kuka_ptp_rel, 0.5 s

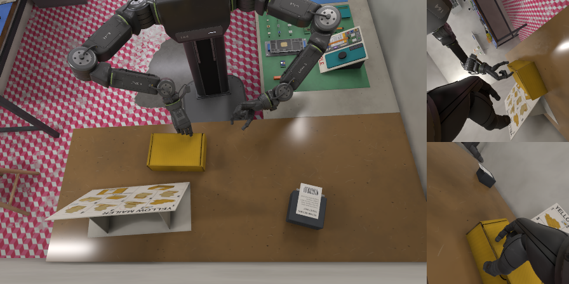R joints 101 44 -119 126 35 -57 83, 491 -102 88, 14 -2 -99, 93 35 13, 29, tips 13 9 104, 14 63 105, 6 37 62, -8 34 56, -18 32 50. L joints 82 61 -103 107 12 26 -15, 532 101 160, 80 -56 -23, 56 83 -9, 21, tips 13 -16 105, 13 -62 105, 5 -36 63, -8 -34 55, -18 -33 50. Torso joints 671. Base. Camera 976 57 1089, -38 -6 -92, 11 99 -11

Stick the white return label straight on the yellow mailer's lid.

R: PTP_REL {A1 0.15, A2 -0.23, A3 -0.49, A4 -0.17, A5 -0.25, A6 0.27, A7 0.39}
R: GRIP(32.1)
R: SET_index({index_x -1.8, index_y 9.8, index_z 0.3})
L: PTP_REL {A1 0.27, A2 -0.18, A3 -0.55, A4 -0.26, A5 0.69, A6 0.19, A7 -0.67}
L: GRIP(20.5)
SET_torso({t1 40.7})
